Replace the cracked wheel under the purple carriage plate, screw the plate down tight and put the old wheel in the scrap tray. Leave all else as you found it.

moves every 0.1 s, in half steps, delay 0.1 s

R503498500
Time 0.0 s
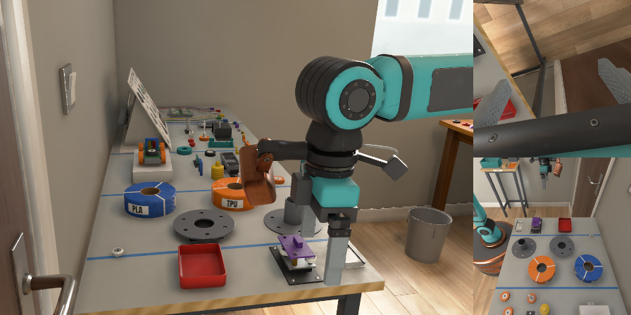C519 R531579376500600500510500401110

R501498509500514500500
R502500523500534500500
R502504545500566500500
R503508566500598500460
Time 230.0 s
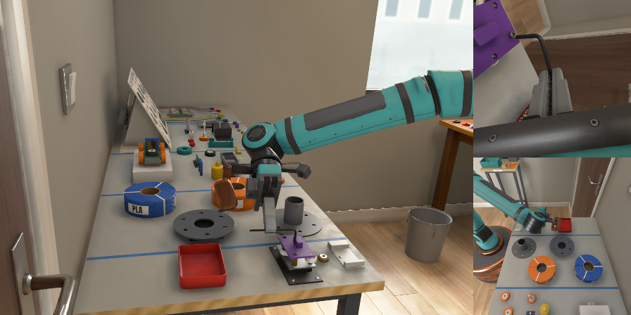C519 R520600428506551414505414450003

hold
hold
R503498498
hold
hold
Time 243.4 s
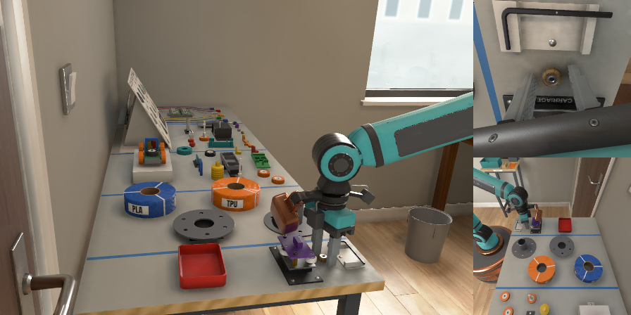C519 R551623443500600500546500411040

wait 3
R502498499500500500494
hold
hold
R503496500
R503488500
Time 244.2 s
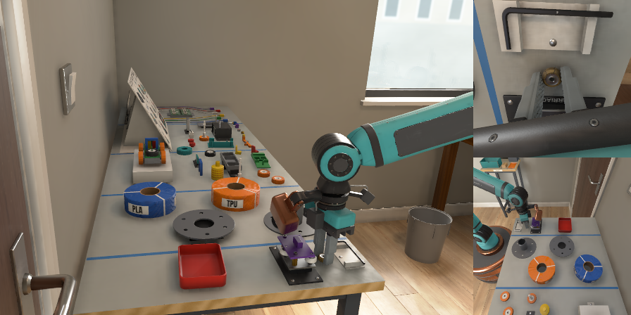C519 R551623443500600500546500411023

R503474500
R502448499
R502426499
R502422499
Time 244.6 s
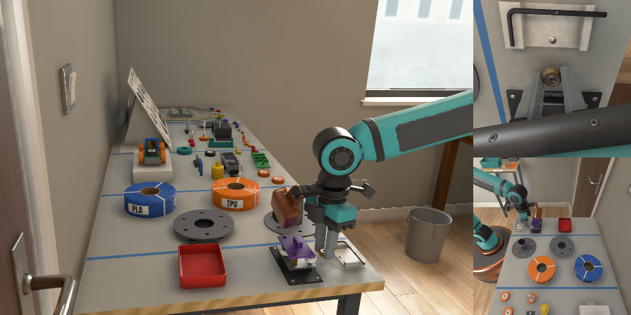C519 R551619443500600500546500411023

R500432500
R482446496
R460456492
R426466482
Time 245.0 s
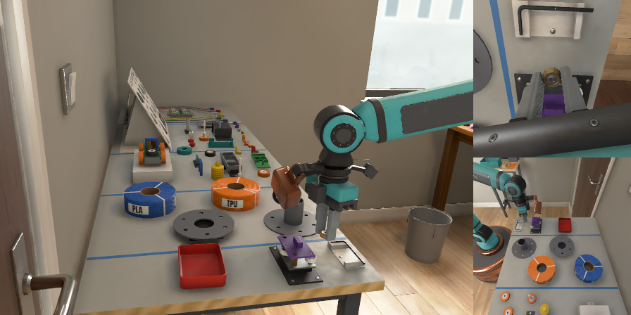C519 R550607443500600500546500411023

R395472477
R374480472
R365488469
R364494467
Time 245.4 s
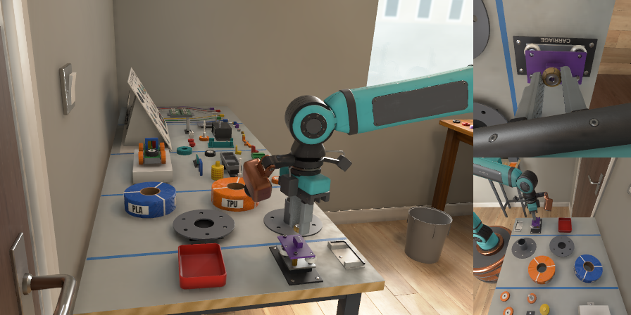C519 R536603440501600500546500411023

R364498467
R364504467
R362510468
R365520469
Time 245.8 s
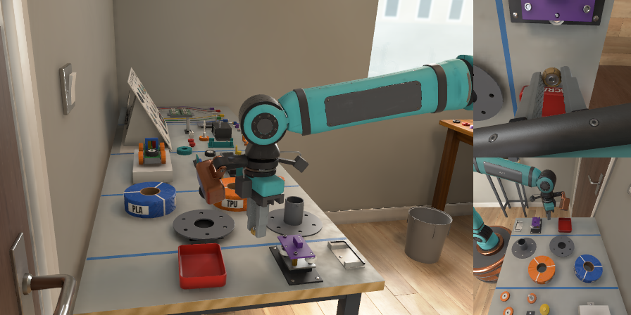C519 R510603434501600500546500411023

R370528470
R394534475
R423534481
R456524490
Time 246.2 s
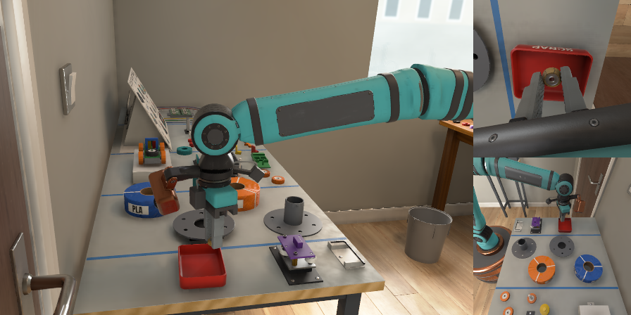C519 R490608430501600500546500411023

hold
R494504499
hold
hold
R503512500
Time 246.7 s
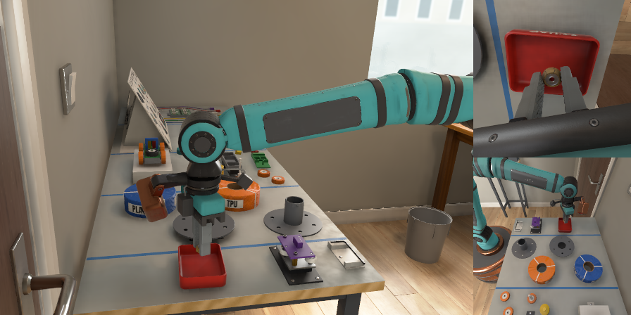C519 R486610429500600500546500411023

R503528500
R503548500
R502556499
R500548500
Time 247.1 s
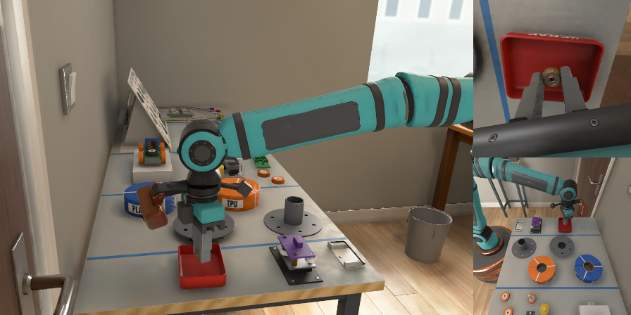C519 R486616429501600500546500411023

R503534500
hold
R503506500
hold
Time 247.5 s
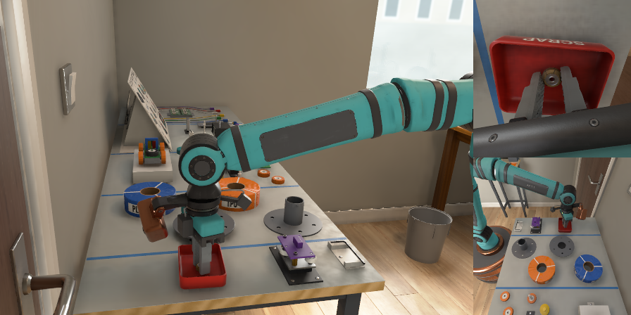C519 R486621429500600500546500411023

hold
hold
R502498499501500502511
hold
hold
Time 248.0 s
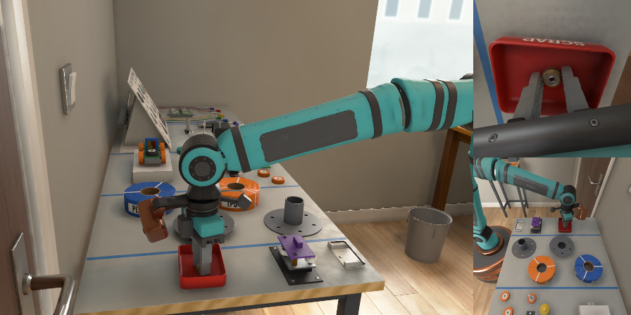C519 R486622429500600500546500411034

R501498502500500500500
R501490502
R501478502
R503454500
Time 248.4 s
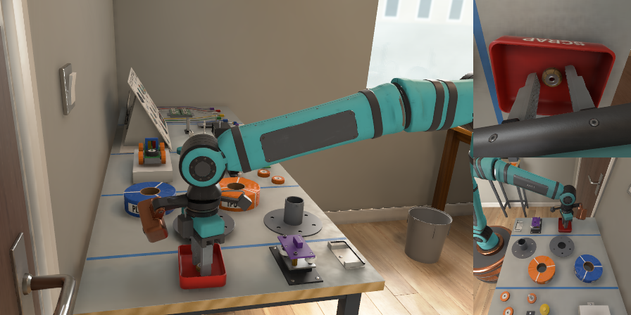C519 R486621429500600500546500411034

R507428500
R516402501500500500540
R526382501500500500540
R542374504500500500540
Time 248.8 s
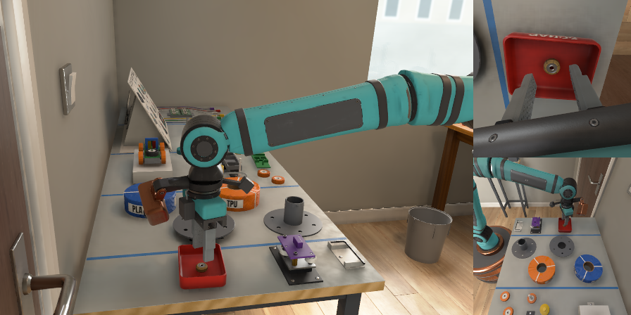C519 R487610429500600500546500411054

R562378505500500500540
R571392506500500500526
R568412506
R550440504
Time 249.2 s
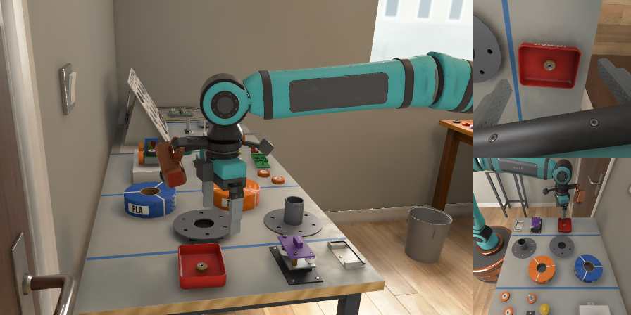C519 R496591430500600500546500411110

R528466502
hold
hold
hold
